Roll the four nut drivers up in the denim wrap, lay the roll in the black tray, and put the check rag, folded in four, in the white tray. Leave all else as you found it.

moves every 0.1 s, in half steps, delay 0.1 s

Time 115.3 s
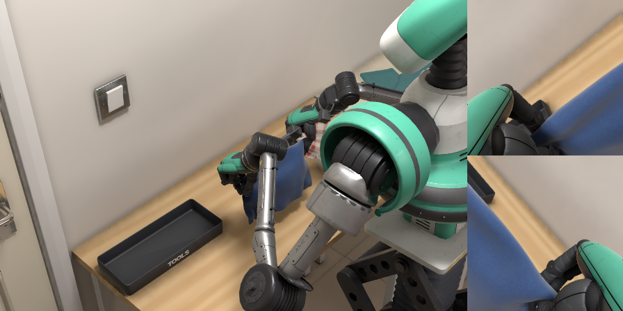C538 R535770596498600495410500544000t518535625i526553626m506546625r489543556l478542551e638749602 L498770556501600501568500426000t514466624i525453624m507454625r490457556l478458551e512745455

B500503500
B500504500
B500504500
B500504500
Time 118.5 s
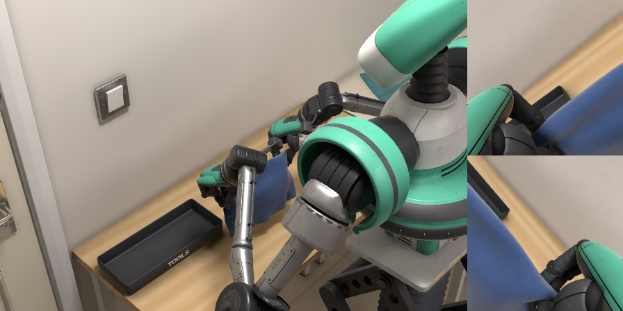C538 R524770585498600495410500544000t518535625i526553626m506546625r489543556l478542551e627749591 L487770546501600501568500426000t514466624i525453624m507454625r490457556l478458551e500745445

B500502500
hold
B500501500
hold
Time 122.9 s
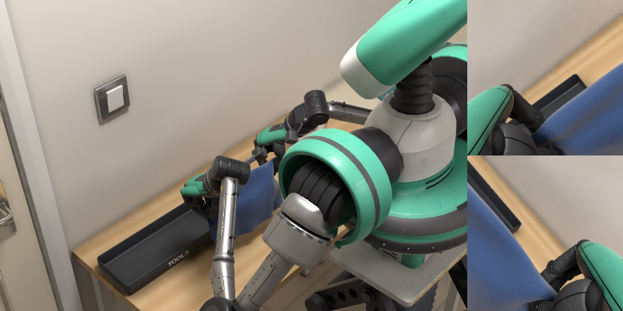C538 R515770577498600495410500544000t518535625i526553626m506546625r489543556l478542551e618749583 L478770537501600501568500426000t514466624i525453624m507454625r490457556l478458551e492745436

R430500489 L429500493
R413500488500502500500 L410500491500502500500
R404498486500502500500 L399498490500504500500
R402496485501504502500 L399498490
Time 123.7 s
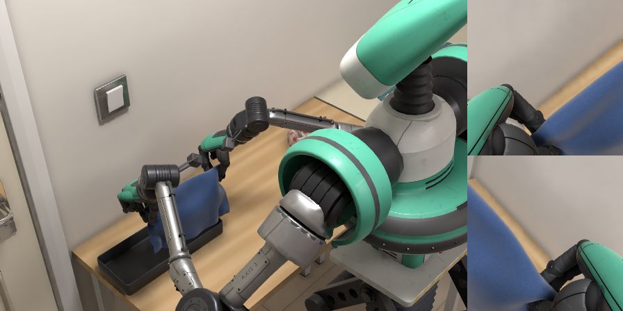C538 R480770572499600495412501548000t518535625i526553626m506546625r489543556l478542551e585747576 L442770534501600501565500424000t514466624i525454624m507454625r490457556l478458551e484737435

R406506485e423458478 L404504490
R419518488e435452492 L413514494501502502500
R448540494501502502500e462462505 L443536496501502502500
R480558495e487480512 L474556495
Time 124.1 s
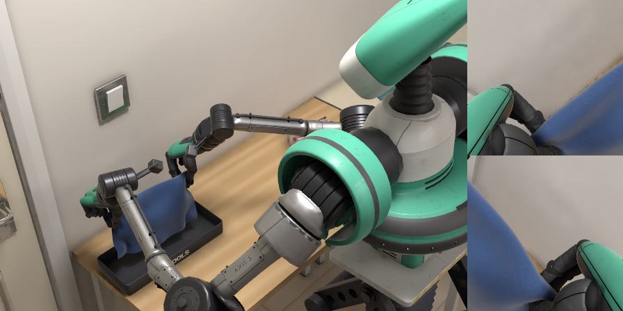C538 R461773569499600495413501549000t518535625i526553626m506546625r489543556l478542551e569738572 L422772532502600501563500422000t514466624i525454624m507454625r490457556l478458551e479735440

R505562490498502501500e506496513 L503562489
R520552482e514510506 L517556480498500499500
R528546475498500499500 L526546474
R531540470495500497500 L530540468497500497500
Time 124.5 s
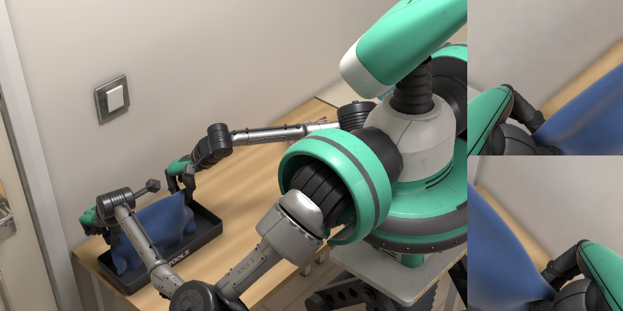C538 R462785566499600495413502550000t518535625i526553626m506546625r489543556l478542551e568736573 L423785529503600500563498422000t514466624i525454624m507454625r490457556l478458551e481737440

R527540471493500496500 L529538471494500495500
R522540477492500494500 L524540476492500494500
R516540485493500491500 L516540483492500494500
R511538488491500492500 L511540488491500492500
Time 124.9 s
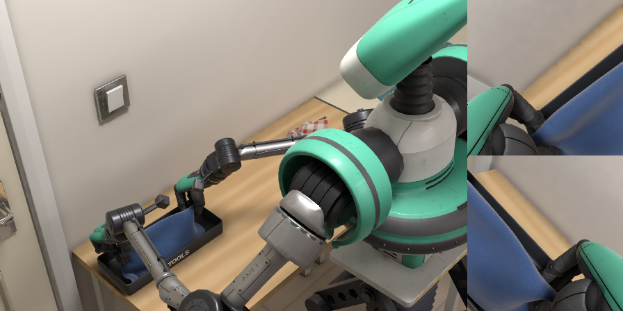C538 R468793560502599490414507550000t518535625i526553626m506546625r489543556l478542551e571741572 L428793523506600496563493423000t514466624i525454624m507454625r490457556l478458551e484738435

R507536494491500492500e494494500 L507536494491500490500
R503532497491500492500e490486507 L503532497491500492500
R502518499e491488507 L501520498494500495500
hold
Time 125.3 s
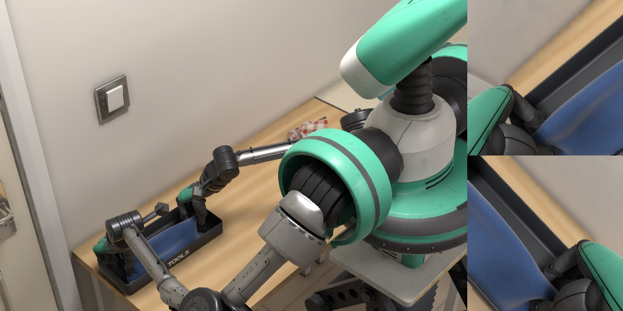C538 R469801559508598484414515549000t518535625i526553626m506546625r489543556l478542551e570740571 L430800522512599490562485423000t514466624i525454624m507454625r490457556l478458551e485739437

hold
L502500499
hold
hold
Rt499520492i496490496m499494496r500500501 Lt503480493i496506497m498506496r500500501
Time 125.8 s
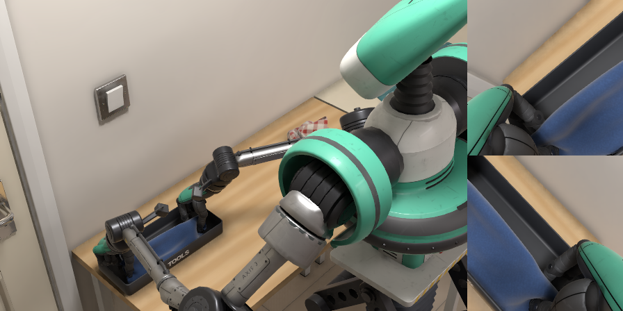C538 R469801559508598484414515549000t518535625i526553626m506546625r489543556l478542551e570740571 L430801522512599490562485423000t514466624i525454624m507454625r490457556l478458551e485740438

Rt498506497i498502499m500508500r500499504l500500502 Lt502493497i500495501m499493499r500502503l500500502
R500500500t497490499i499516500m501525502r501498509l501498504 Lt501509500i501480502m500478501r500502505l501503505
Rt497484500i500521500m501526502r500499506l501497507 Lt501515500i502476501m500474501r500502508l501503507
Rt498481501i499518499m499521500 Lt500517501i500481499m499479501
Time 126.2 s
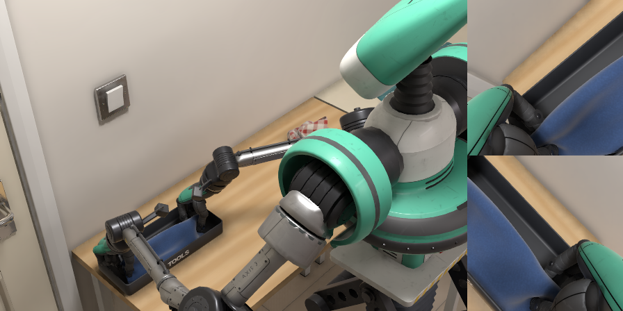C538 R469801559508598484414515549006t517536623i524558626m507555625r490541560l478541553e570740571 L430801522512599490562485423003t515465624i525448626m507446624r490459559l478459553e485740438

Rt500490501i499508499m499509499r500500502l500499504 Lt500509500i499487499m499490500r500500504l500500504
Rt500497500i499501499m499503499 Lr500500502l500500502
Rr500500502 Li499497500
Rt500501500m500499500r500499501
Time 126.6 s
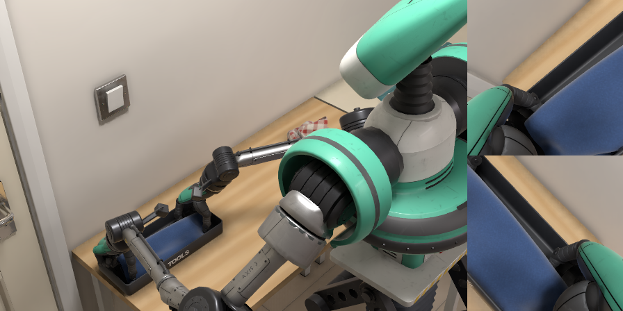C538 R469801559508598484414515549041t515519624i524575625m506575625r490541565l478539559e570740571 L430801522512599490562484423039t515481624i524426626m506426625r490460565l479461559e485740438

Rr500499501
R502494501t500497500i500503500m500503500 L499494498t500503500i500497500m500497500
R506484505 L497484497
R506476507i500503500 L494476495
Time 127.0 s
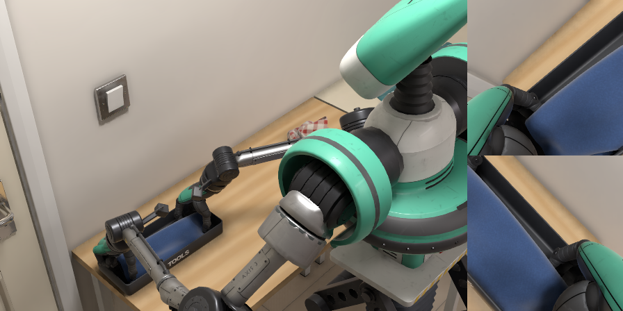C538 R469800559508598484414515549041t515519624i524575625m506575625r490540566l478539559e570740571 L430800522512599490562485423041t515481624i524425626m506425625r490460566l479461560e485740438

R506474507 L494472493i500499500m500499500
R507464504 L496464493
R511448501 L499448490
R510432499 L501432487
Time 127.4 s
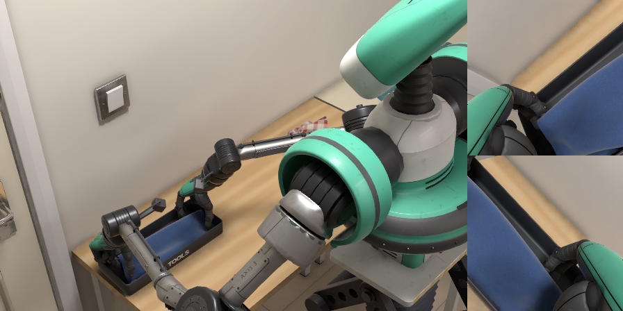C538 R470795560508598484414515549046t515516624i524578625m506578625r490540566l478539559e572739574 L429795521512599490562485423046t515484624i524423626m506423625r490460566l479461560e483737436

R512426497 L502424487
R512432497 L501432489
R510448497 L502448493
R504468499 L501468496
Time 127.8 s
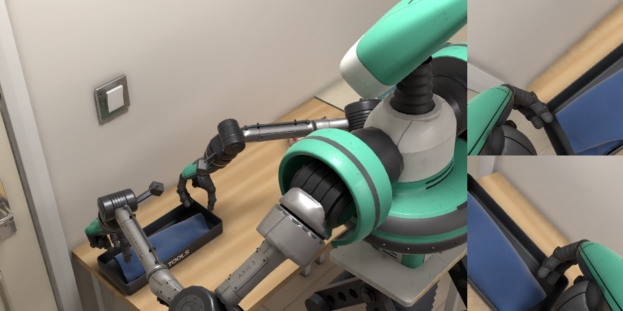C538 R473780560507598484414514549046t515516624i524578625m506578625r490540566l478539559e573737578 L429780518511599490562485423046t515484624i524423626m506422625r490460566l479461560e481732432

R500484500
R500496500 L500496500
hold
hold
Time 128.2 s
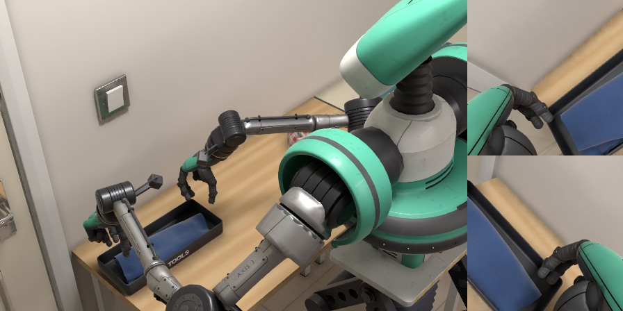C538 R473776559508598484414515549046t515516624i524578625m506578625r490540566l478539559e572736579 L429776518512599490562485423046t515484624i524423626m506422625r490460566l479461560e480731431

B500496500
B500485500
B501471500
B502458500
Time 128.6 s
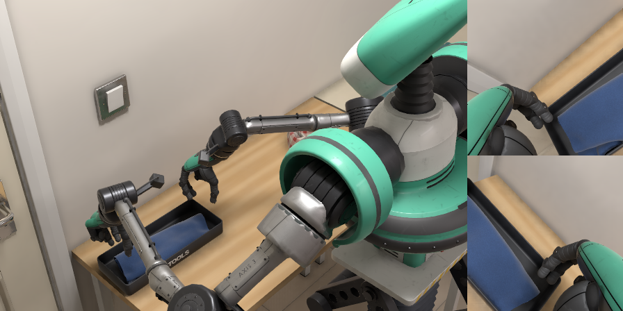C538 R475777561509598485414515549046t515516624i524578625m506578625r490540566l478539559e574736580 L431777519512599490562485423046t515484624i524423626m506422625r490460566l479461560e482731433

B502450500
B501449500
B501454500
B501465501
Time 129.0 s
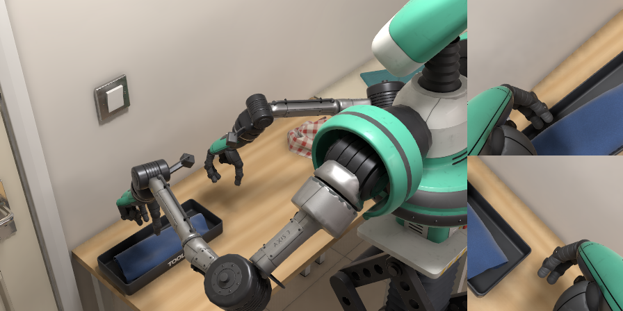C538 R491776577508598484414515549046t515516624i524578625m506578625r490540566l478539559e588736594 L446776536512599489562484423046t515484624i524423626m506422625r490460566l479461560e496731446

B501480501
hold
hold
hold
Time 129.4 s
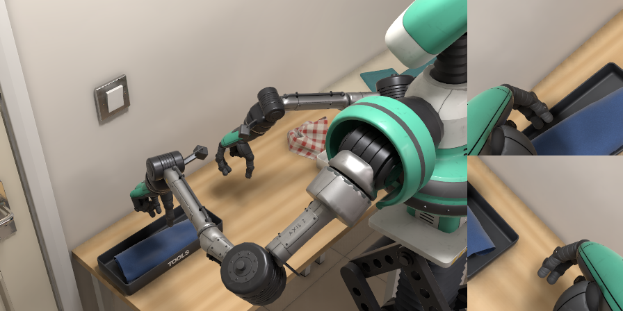C538 R495776582508598484414515549046t515516624i524578625m506578625r490540566l478539559e594736601 L451776540512599490562485423046t515484624i524423626m506422625r490460566l479461560e503731453

hold
hold
hold
hold
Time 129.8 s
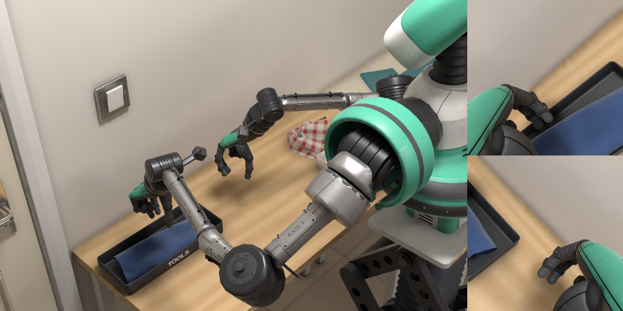C538 R495776582508598484414515549046t515516624i524578625m506578625r490540566l478539559e594736601 L451776540512599490562485423046t515484624i524423626m506422625r490460566l479461560e503731453

hold
hold
hold
R513498515t500504500i500498500m500498500
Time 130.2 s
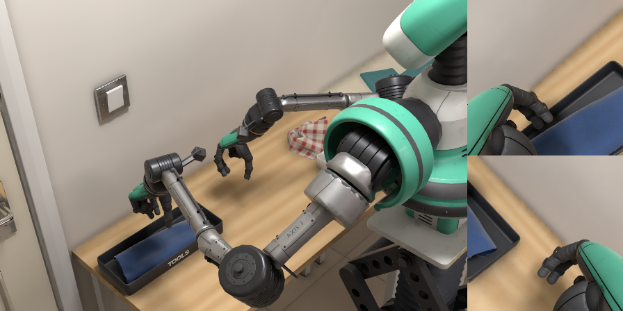C538 R495776581508598484414515549046t515516624i524578625m506578625r490540566l478539559e594736601 L451776540512599490562485423046t515484624i524423626m506422625r490460566l479461560e502731453

R524498533502498501500t500506500i500496500m500495500
R541500555503494503500i500496500
R551500569503492503500t500504500i500495500m500495500
R559500581505494503500t500501500i500500501m500499500
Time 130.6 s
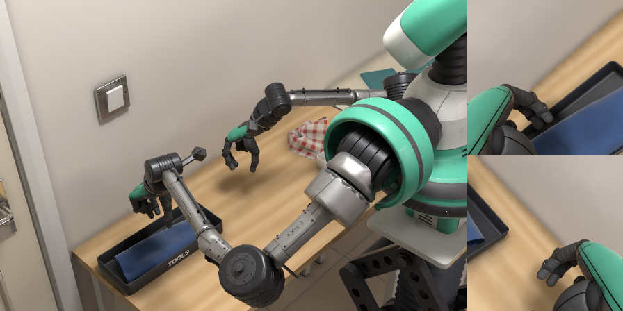C538 R501776590507599486413513547037t515521624i524574625m506573625r490540566l478539559e600737605 L451776540512599490562485423046t515484624i524423626m506422625r490460566l479461560e502731453

R561500582505494503500t500506499i500498500m500497499r500500499
R562500584505492503500t500501500i500498500m500499500r500500501
R562500584504492501500t500504499i500496499m500497499r500500499e574484541
R562498584502492501500t500498501i500499500m500500501r500500501
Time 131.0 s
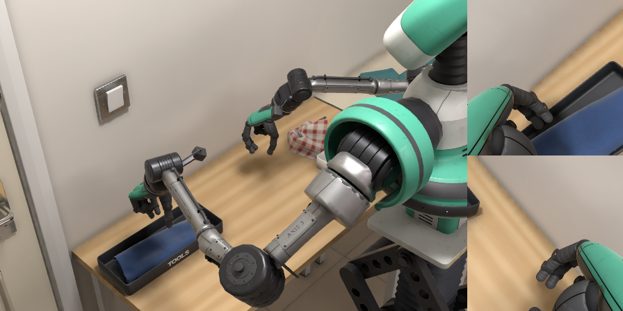C538 R514776607505599490410509543031t515525624i524571625m506570625r490540566l478539559e615737614 L451776540512599490562485423046t515484624i524423626m506422625r490460566l479461560e503731453

R562498584503492503500
R562500584505492503500
R564502584505494503500t500499500
R561502582505494503500
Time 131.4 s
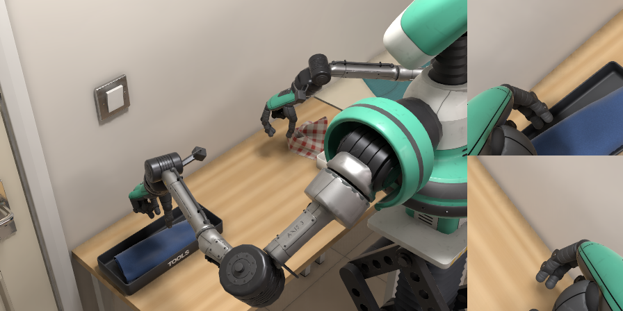C538 R527776625504600494408506538032t515523625i524571625m506570626r490540566l478539559e631733620 L451776540512599490562485423046t515484624i524423626m506422625r490460566l479461560e502731453

R561506582503494503500
R562512584503494503500
R562516584503494503500
R561522582504496501500
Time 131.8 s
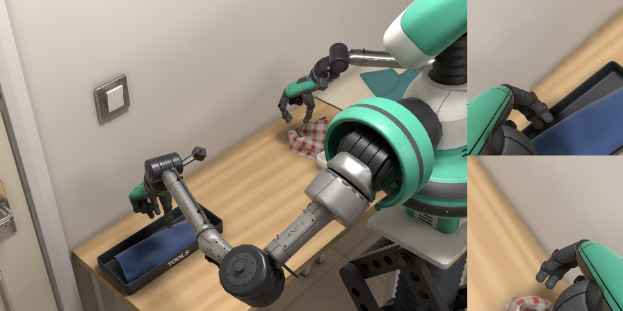C538 R540778642502600497406502534033t515523625i524571625m506570626r490540566l478539559e644729623 L451776540512599490562485423046t515484624i524423626m506422625r490460566l479461560e502731453

R559524581504496501500
R556526578502496501500
R550524571e523484502
R538518553502498501500
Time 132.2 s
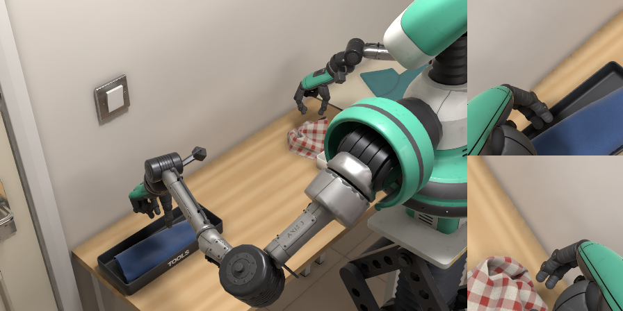C538 R552783659501600499405501531033t515523625i524571625m506570626r490540566l478539559e652725623 L451776540512599490562485423046t515484624i524423626m506422625r490460566l479461560e502731453

R525512535
R513506517
hold
R500500500
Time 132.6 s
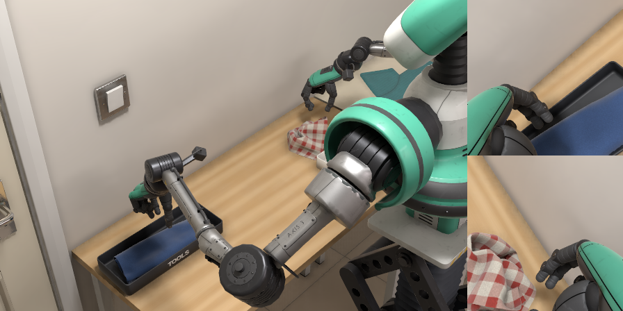C538 R557785666500600500405500530033t515523625i524571625m506570626r490540566l478539559e654724623 L451776540512599490562485423046t515484624i524423626m506422625r490460566l479461560e503731453

hold
R500502500t500502500i500498500m500498500
R502504506500510500500t500505499m500497499r500500499
R503510512500520500500t500502500m500499500
R503514516501528502500
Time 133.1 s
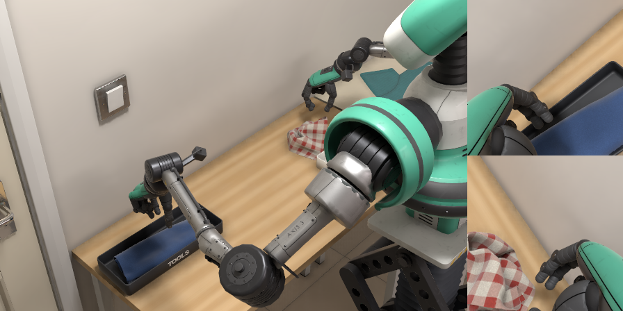C538 R557786666500600500406500534028t515526624i524569625m506568625r490540566l478539559e654724623 L451776540512599490562485423046t515484624i524423626m506422625r490460566l479461560e502731453

R503520518501534502500
R503524516500536500500t500499500
R501530512500532500500
R496544501502520499500
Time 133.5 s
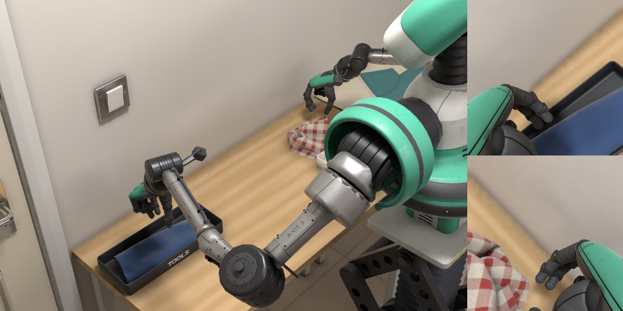C538 R557790670500600500417500555029t515525624i524569625m506569625r490540566l478539559e654726622 L451776540512599490562485423046t515484624i524423626m506422625r490460566l479461560e502731453

R495556491502510499500
R495552491
R499540496
R500528500
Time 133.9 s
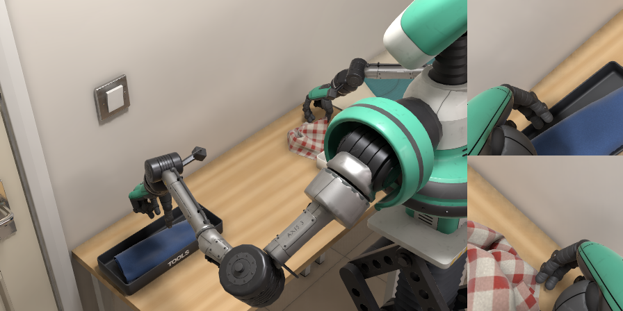C538 R557801669500600500421500561029t515525624i524569625m506569625r490540566l478539559e651731620 L451776540512599490562485423046t515484624i524423626m506422625r490460566l479461560e502731453

R500522500
R500514500
hold
hold
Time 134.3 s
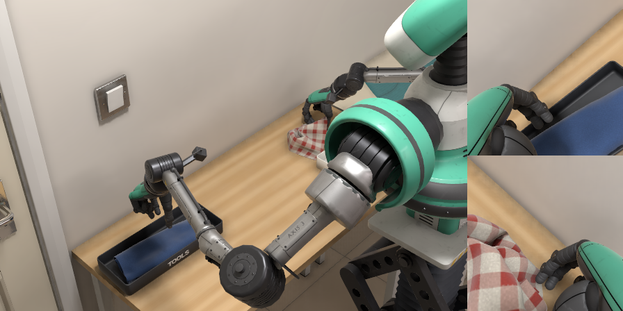C538 R556803669499600500421499561030t515524624i524568625m506569625r490540566l478539559e650733619 L451776539512599490562485423046t515484624i524423626m506422625r490460566l479461560e503730453

Rt501501500i500501500
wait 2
R502512499499500498500t501502501
Rt501503501i500499501m500497500
R502512499498498499500t500505500i500496500m500495500
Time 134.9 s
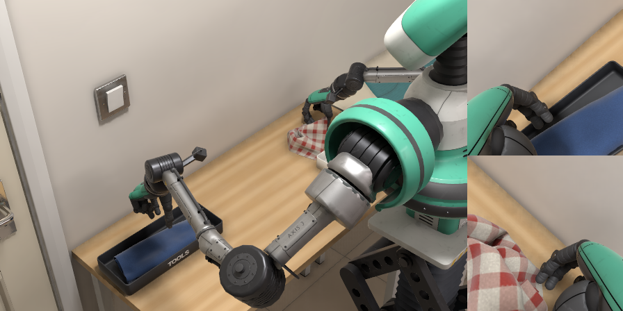C538 R556803669500600500421500561030t515524624i523569625m506569625r490540566l478539559e649733619 L451776539512599490562485423046t515484624i524423626m506422625r490460566l479461560e503731453

Rt500507500i500495500m500494500
Rt500507500i500494500m500494500
Rt501502500i500495500m500494500
Rt501501499i500495500m500494500
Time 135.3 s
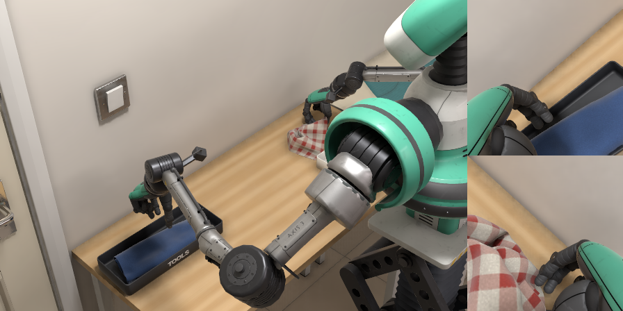C538 R556803669500600499421501561021t514527625i523564625m506563626r490540566l478539559e649732619 L451776540512599490562485423046t515484624i524423626m506422625r490460566l479461560e503731453

Ri500494500m500494500
Ri500495500m500494500
Ri500494500m500494500
Ri500494500m500494500
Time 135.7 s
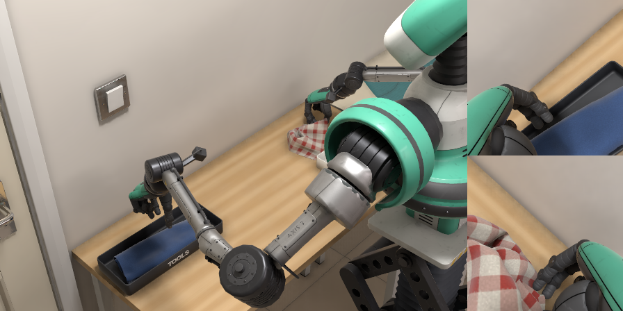C538 R556803669500600499421500561014t515527624i524558626m506555626r490540566l478539559e649732619 L451776540512599490562485423046t515484624i524423626m506422625r490460566l479461560e503731453

Ri500494500m500494500
Ri500494499m500495499
Rt500502500i500496499m500499499
Rt501511498i499495498m499496498l501501499
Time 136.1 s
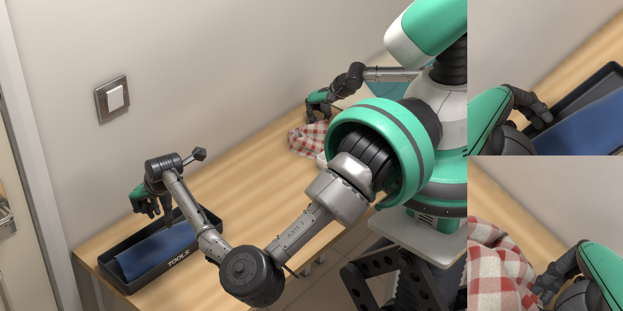C538 R556803669500600499421500561007t515527624i524551626m506548625r490540566l478539559e649733619 L451776540512599490562485423046t515484624i524423626m506422625r490460566l479461560e502731453

Rt502519495i498493497m499493496r500500497l501501498
Rt502524492i497491496m499490494l501501497
Rm499491495r500500497
Rr500500497l500500498
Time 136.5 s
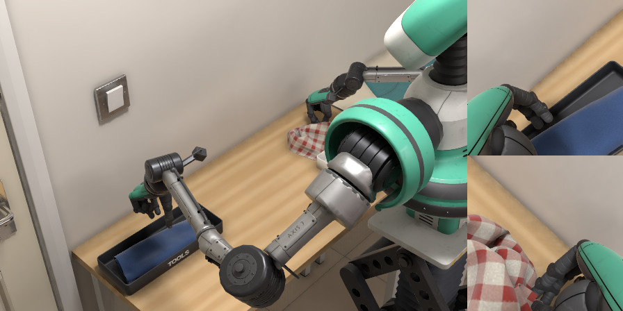C538 R556803669500600499421501561000t515533623i523547624m506546624r490540563l479540557e649733619 L451776540512599490562485423046t515484624i524423626m506422625r490460566l479461560e503731453

Ri497492496r500500497l500500498
Rt503521493i497491496m500491495r500500497l500500498
Rr500500497l500501498
R502508501l500501498 L501500502t500498500i500502500m500502500
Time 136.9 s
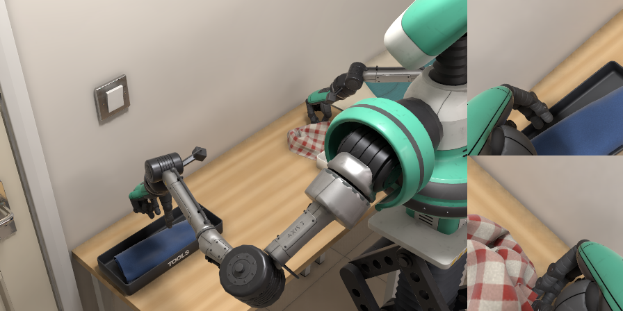C538 R556803669500600499420501561000t515534623i522547624m505545624r490540560l479540554e649733619 L451776540512599490562485423046t515484624i524423626m506422625r490460566l479461560e503731453

R503492503i498490496m500491495r500501498l500501498 L507496509501502498500t500495500i500503500
R504470507l500501498 L514490513505504494500t500498500i500502500m500502500
R503442512t502521492r500501499 L519488515506506492500t500495499i500503499m500503499l500500499
R505422509t502521492i495489495r500501499 L521486517508506491500t500501500i500500499m500501500l501500500
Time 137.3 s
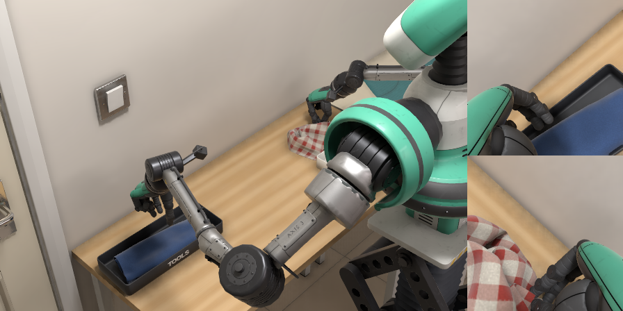C538 R557801670501600499421501561000t516536623i525547625m505543623r490541558l478541552e650732620 L452775541513599491561485422041t515481624i524425626m506424625r490460566l479461560e502731453

R502412501498502501500e520464517 L527482521509506489500i500499500
R495412491497502503500r499501499 L532480524509508487500
R483416471491504507500r499501499 L534480525511510487500
R472422452486504510500 L535480527510510485500
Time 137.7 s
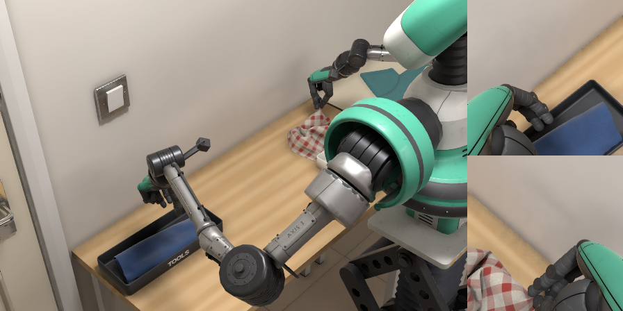C538 R557784670499600498421500561000t516540622i527548625m505540622r490542557l478542551e654725623 L458772545521598496556485419041t515481624i524425625m506425625r490460566l479461560e502732455

R463428438484504511500r500501499 L535478527512510484500
R462432432482506511500 L536476529513510486500
R461432430482506511500 L535478527513510486500
R462432432483506513500 L536478529510510485500
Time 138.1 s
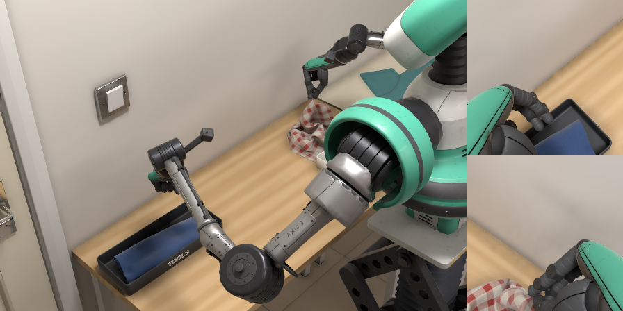C538 R550768658491599489424500564000t516540622i527548625m505540622r490543556l478542551e655723624 L466767552530595502548487414041t515481624i524425625m506425625r490460566l479461560e503733457

R460434433483506513500 L536478529510510485500
R462436432483506513500 L536478529512508484500
R462434432485504513500 L535480527512508484500
R461432430485504513500e473500506 L535478527513510486500
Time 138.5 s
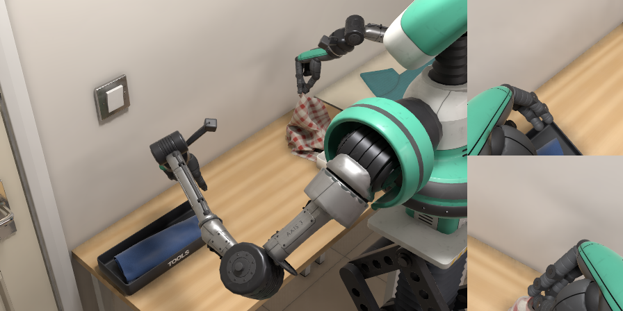C538 R541754643481596478427501568000t516540622i527548625m505540622r490543556l478542551e652724624 L474763558541591507541489409041t515481624i524425625m506425625r490460566l479461560e503736461

R459432431482506511500e466500506 L536478529513510486500
R462434432482506511500e462504505 L536480529510510485500
R462436432485506513500e459506503 L535480527510510485500
R462436432485506513500 L535480527511510487500
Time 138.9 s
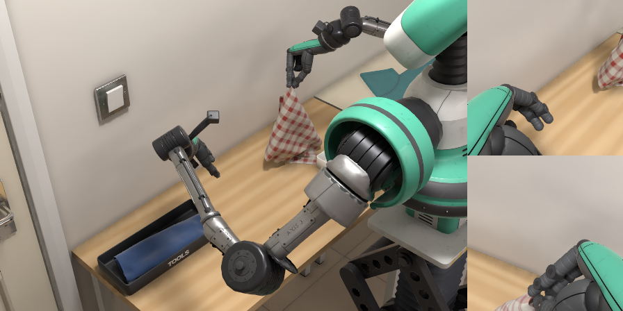C538 R532740628471590468429502571000t516540622i527548625m505540622r490543556l478542551e645724625 L481758564551585511534493406041t515481624i524425625m506425625r490460566l479461560e503738465

R462434432483506513500 L533478528511508487500
R462434432483504513500 L532480526511508487500
R462436434485504513500 L527484521509506489500
R466444441486504510500 L521488517508506491500
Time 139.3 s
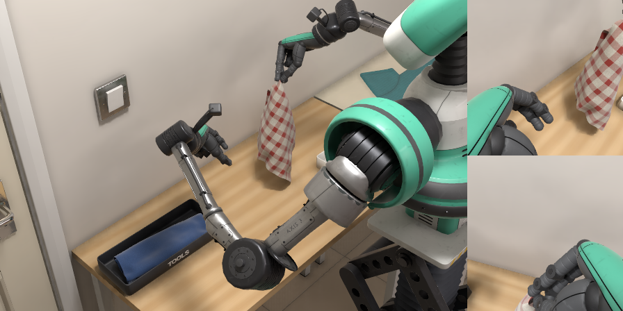C538 R524726614461583460432504573000t516540622i527548625m505540622r490543556l478542551e635725626 L489753570560579514527497404041t515481624i524425625m506425625r490460566l479461560e504741470

R475458455490504509500 L517490514506504492500
R483472470493502506500 L513492511505504494500
R493484483 L508496506
R498494494 L503498503
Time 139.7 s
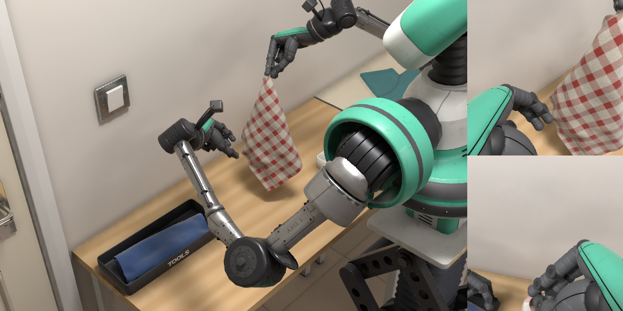C538 R518717604455577455434505575000t516540622i527548625m505540622r490543556l478542551e626726625 L493751573565575515523500403041t515481624i524425625m506425625r490460566l479461560e505742472

hold
hold
hold
hold
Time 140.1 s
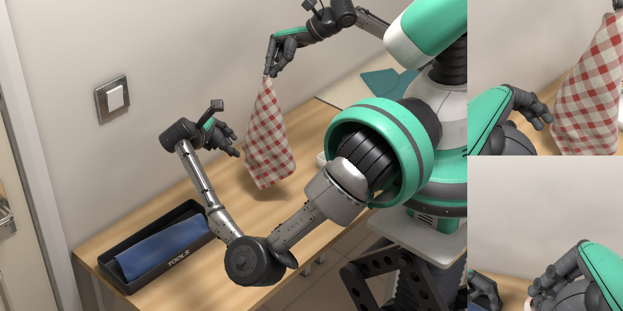C538 R517716603455577455434505575000t516540622i527548625m505540622r490543556l478542551e625726625 L493751574565575515523500403041t515481624i524425625m506425625r490460566l479461560e505742473

hold
hold
hold
hold
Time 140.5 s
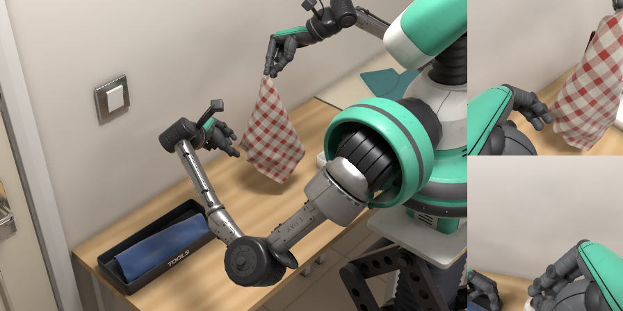C538 R517716603455577455434505575000t516540622i527548625m505540622r490543556l478542551e625726625 L493751574565575515523500403041t515481624i524425625m506425625r490460566l479461560e505742473

hold
hold
hold
hold
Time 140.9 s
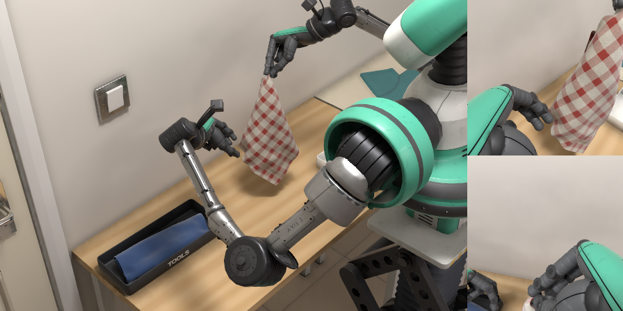C538 R517716603455577455434505575000t516540622i527548625m505540622r490543556l478542551e625726625 L493751574565575515523500403041t515481624i524425625m506425625r490460566l479461560e505742473

hold
hold
hold
hold
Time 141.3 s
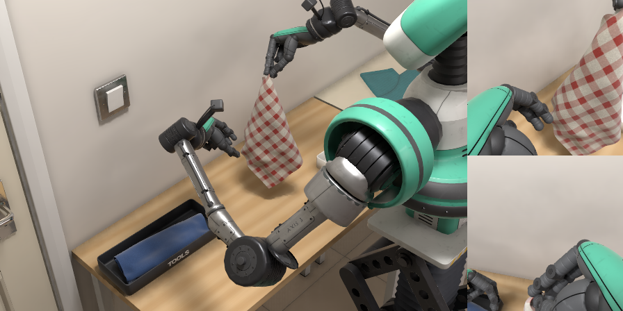C538 R517716603455577455434505575000t516540622i527548625m505540622r490543556l478542551e625726625 L493751574565575515523500403041t515481624i524425625m506425625r490460566l479461560e505742473

hold
hold
hold
hold
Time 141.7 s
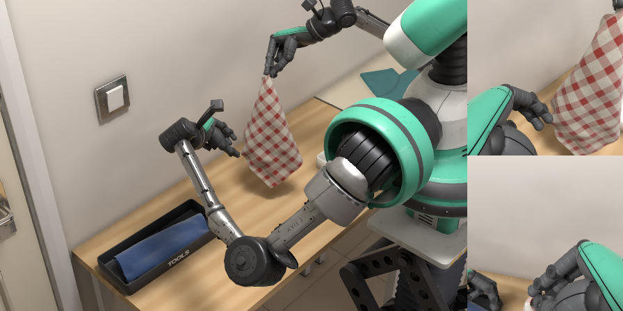C538 R517716603455577455434505575000t516540622i527548625m505540622r490543556l478542551e625726625 L493751574565575515523500403041t515481624i524425625m506425625r490460566l479461560e505742473

hold
hold
hold
hold
